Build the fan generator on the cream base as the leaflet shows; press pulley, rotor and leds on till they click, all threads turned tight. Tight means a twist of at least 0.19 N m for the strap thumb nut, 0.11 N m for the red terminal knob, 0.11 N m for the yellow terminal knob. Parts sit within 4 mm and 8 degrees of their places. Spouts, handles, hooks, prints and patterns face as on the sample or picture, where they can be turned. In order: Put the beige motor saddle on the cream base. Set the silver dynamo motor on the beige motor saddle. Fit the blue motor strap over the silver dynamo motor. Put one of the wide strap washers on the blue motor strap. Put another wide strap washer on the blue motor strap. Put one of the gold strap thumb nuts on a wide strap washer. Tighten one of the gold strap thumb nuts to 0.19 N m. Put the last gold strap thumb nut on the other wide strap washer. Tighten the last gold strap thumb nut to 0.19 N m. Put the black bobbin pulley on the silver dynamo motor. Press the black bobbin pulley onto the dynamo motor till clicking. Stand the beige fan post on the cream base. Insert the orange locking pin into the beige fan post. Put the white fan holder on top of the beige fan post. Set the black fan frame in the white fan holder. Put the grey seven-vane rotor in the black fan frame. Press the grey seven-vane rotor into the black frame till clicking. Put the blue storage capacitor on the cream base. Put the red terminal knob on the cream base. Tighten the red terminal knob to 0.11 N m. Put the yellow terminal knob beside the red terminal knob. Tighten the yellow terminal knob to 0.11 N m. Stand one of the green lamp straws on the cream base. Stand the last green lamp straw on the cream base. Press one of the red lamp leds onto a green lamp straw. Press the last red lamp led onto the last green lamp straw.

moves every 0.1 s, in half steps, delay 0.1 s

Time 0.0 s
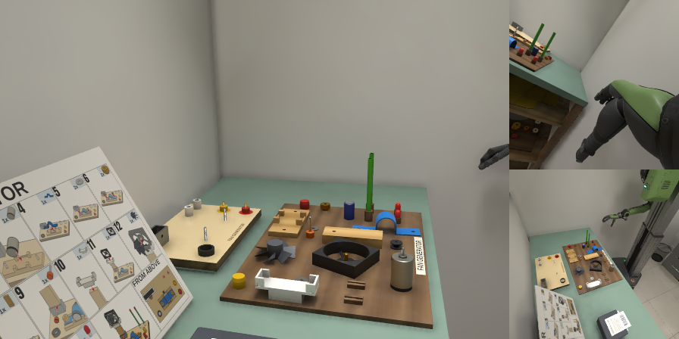C515 R657594540459588525426452547096t515488623i521606624m504606625r487607622e755538484

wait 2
Ri501500500r500489501
Ri502500500m501500500r500458494
Rm502500500r502437467
Rm502500500r503449447
Ri501500500r502477457
Rr501496479
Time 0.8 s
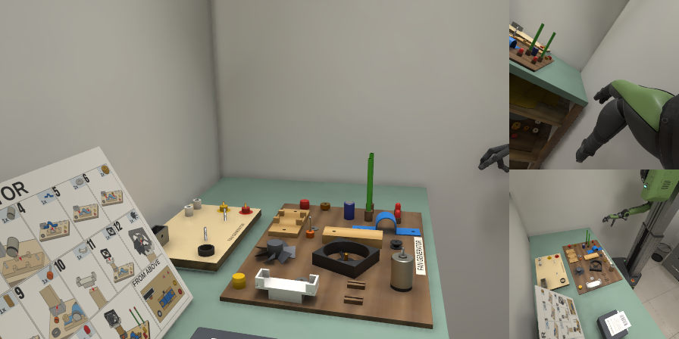C515 R657594540459588525426452547096t515488623i523606624m506606625r490541581e755538484

Rr500499493
Rt500501500i500499500m500499500r500500495
R500488500t500505501i500492501m500495500
R500470500i500492501
R500460500t500508501i500494501m500495500r500500499
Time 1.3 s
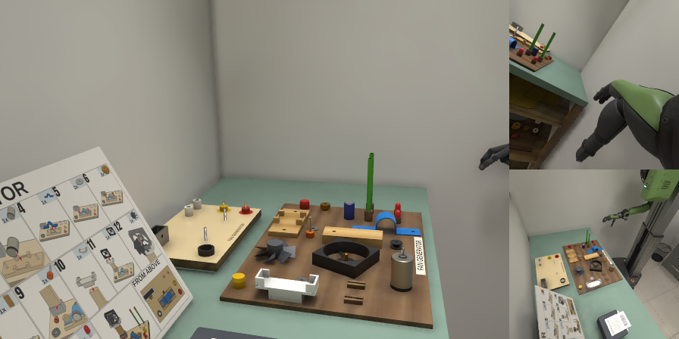C515 R657591540459588525426452547094t515492624i524598625m506602625r490540567e756537484

R500460500500498500500i500498500m500495500
R500472500m500495500
R500486500t500512502i500493501m500494501r500500499
Rt499500500i501500500m500498500r501500500
Rt500498500i500501500r501500500
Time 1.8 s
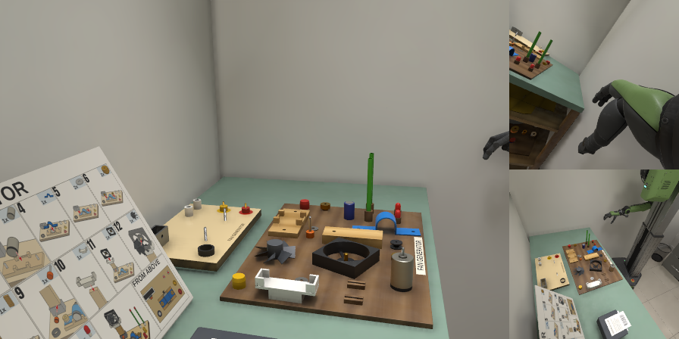C515 R657585540459588525425452546076t515503626i524593626m506595626r490540566e758536484

Rr500500501
B500500505
B500500518
B500500537
B500500554
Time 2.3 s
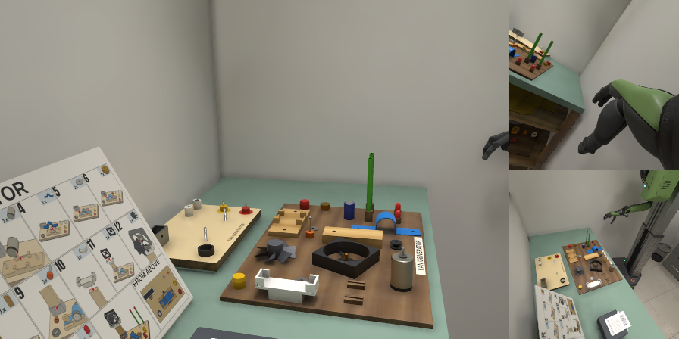C515 R655585539458588523424452544083t515497625i524596626m506596625r490540567e757536487

B500500564
B500500568
B500500566
B500500559
B500500546
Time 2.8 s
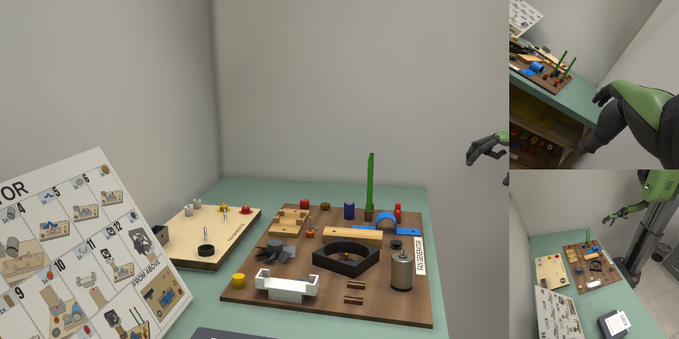C515 R638585526454588513416452526083t515497625i524596626m506596625r490540567e749536498

B500500529
B500500512
B502500508
B505500515
B509500529
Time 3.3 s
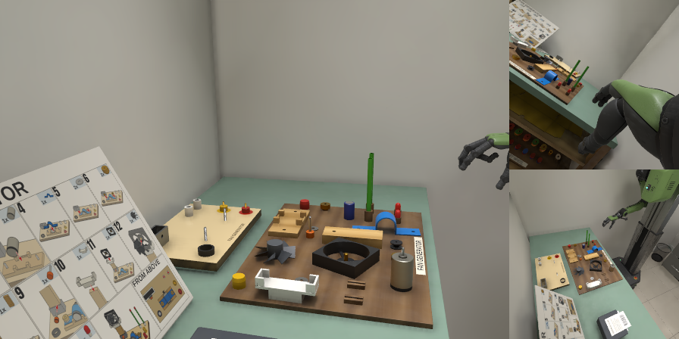C515 R633585520453588510414452519083t515497625i524596626m506596625r490540567e745536502

B512500540
B516501551
B518501559
B520501567
B522501572
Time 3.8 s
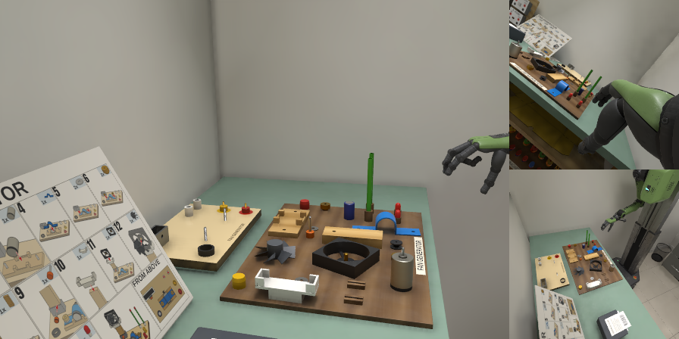C515 R616585509452588501412452504083t515497625i524596626m506596625r490540567e729536510

B524502578
B525502582
B525502583
B525502583
B525502581
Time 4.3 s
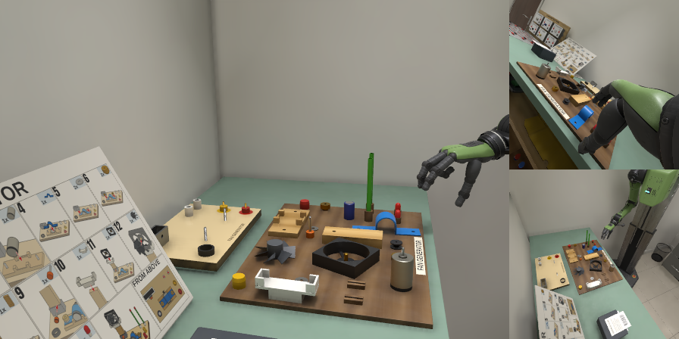C515 R593585484454588488415452479083t515497625i524596626m506596625r490540567e701536517

B524502578
R500500498 B523502574
B521502567
B518501559
B516501551
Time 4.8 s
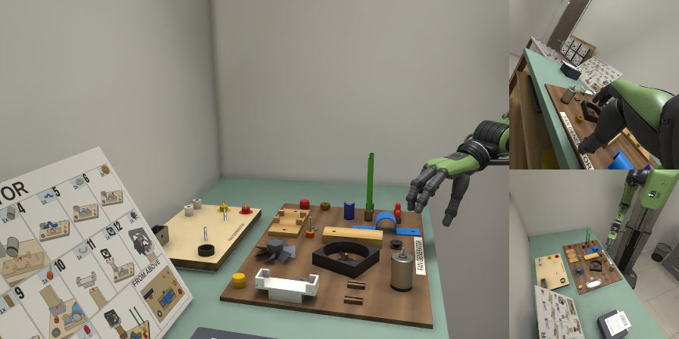C515 R578585453459588475424452456083t515497625i524596626m506596625r490540567e675536516

B513501542
B510501532
B506501520
B502500509
hold
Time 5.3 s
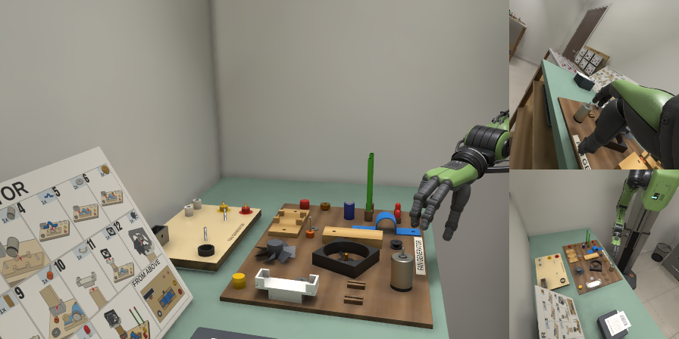C515 R575585441462588471429452448083t515497625i524596626m506596625r490540567e665536513

hold
R502500502
hold
hold
hold
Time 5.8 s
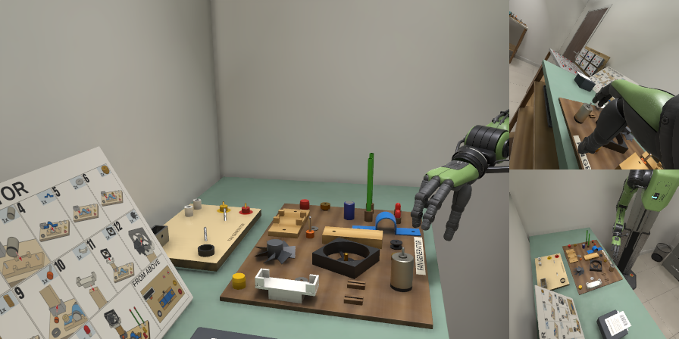C515 R576585442462588471429452448083t515497625i524596626m506596625r490540567e665536514

hold
R500498500
R500492500e500492500
R500486500e500486500
R500488500e500488498
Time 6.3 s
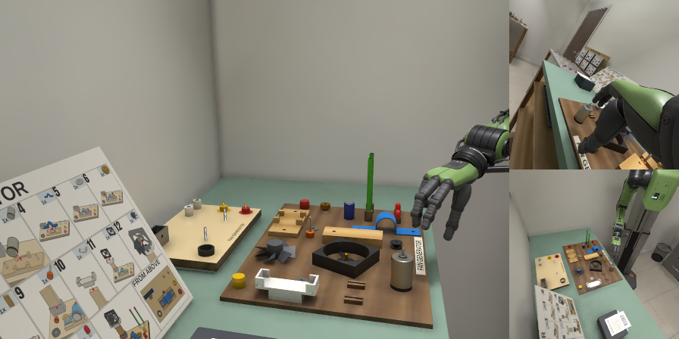C515 R576584442462588471429452448083t515497625i524596626m506596625r490540567e665535514

hold
hold
R479504517508494499500
R457508536517488496500
R433510557525488491500
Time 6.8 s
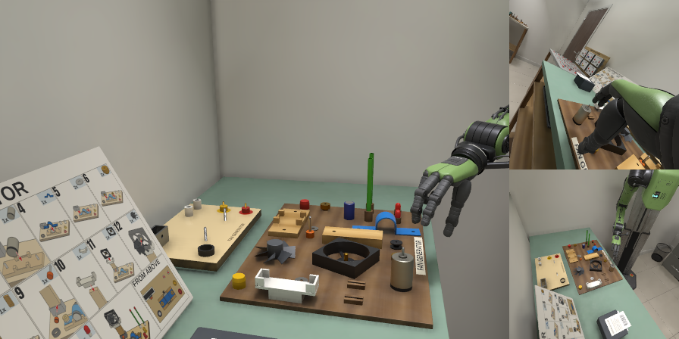C515 R572584445464590475431456443083t515497625i524596626m506596625r490540567e658534520

R422510568530494490500
R415508571530504488500
R416508567528516486500
R420506564524526485500
R425506560520530487500
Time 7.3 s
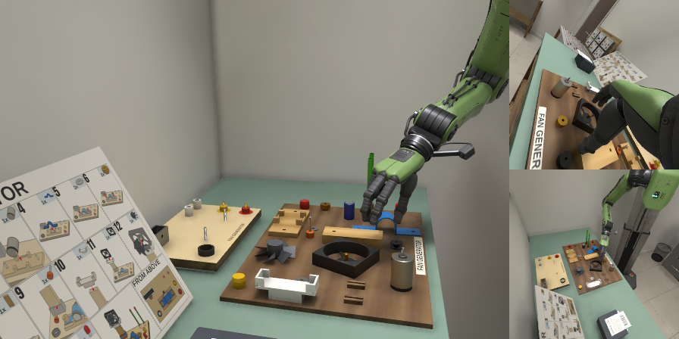C515 R554586463473596497425477438083t515497625i524596626m506596625r490540567e629529535

R429506557516534490500
R434506553514536490500
R439506548511538491500
R441504546507538493500
R445502545505538495500
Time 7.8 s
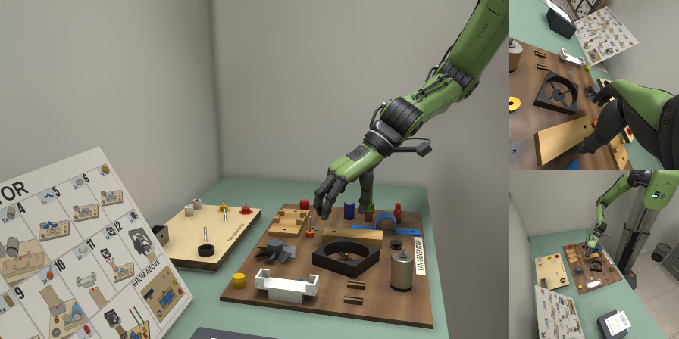C515 R538588478485598515407491463083t515497625i524596626m506596625r490540567e616530534

R447502545505538495500
R449504545505538497500
R449504545503538496500
R451502544502538498500
R452502542500538498500
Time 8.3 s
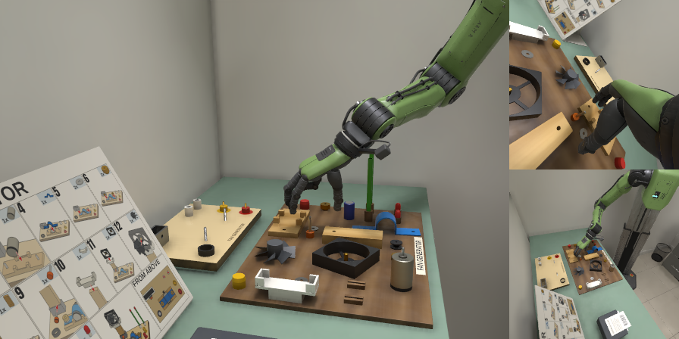C515 R525590489495598521400496497083t515497625i524596626m506596625r490540567e606531529

R456502542500538500500
R460502541498536500500
R467500534500530500500
R474500527500522500500
R486500516500512502500
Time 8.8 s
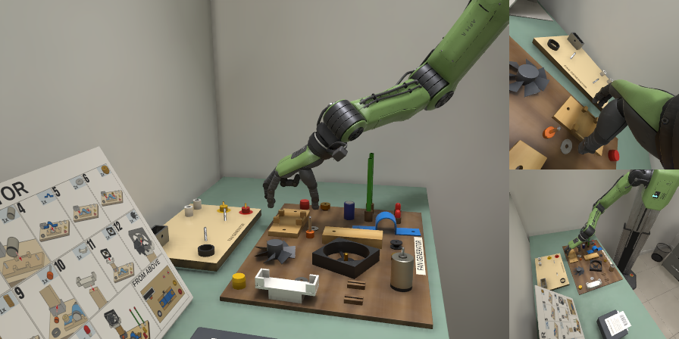C515 R515591499502598521404497527083t515497625i524596626m506596625r490540567e598532524

R495498505500504502500
R500498502
R500498500
R500502500
R502512502
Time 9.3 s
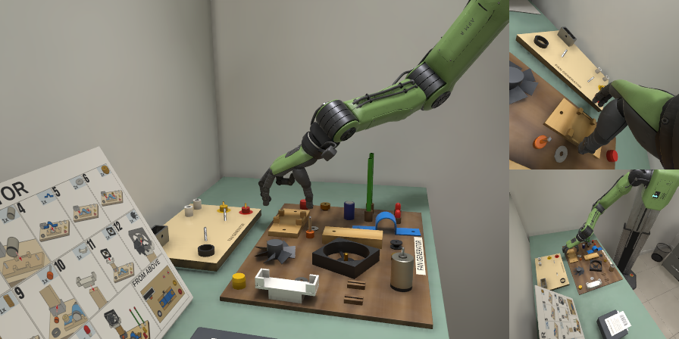C515 R514591500502598520405496530083t515497625i524596626m506596625r490540567e598531524

R501524506498500498500
R503532508
R501536508498498498500
R501534506498498498500
R500528502498500498500
